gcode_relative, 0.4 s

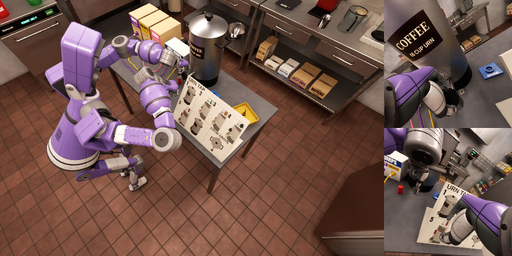R 436 -181 1075, 0 0 -100, 97 -22 0, 20, tips 15 22 124, 15 71 125, 7 44 74, -10 40 66. L 624 -39 996, 0 0 -100, -97 -25 0, 36, tips 16 -20 124, 24 -71 125, 6 -72 125, -10 -41 60. Base. Camera 123 -765 1872, 31 39 -87, 79 -61 0

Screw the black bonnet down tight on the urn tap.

T2 G91 G1 X0.0 Y-0.7 Z-0.2 A-0.1 B0.1 C-47.2 S21.2
T2 M100 (ring) 0.0 -1.2 -3.1
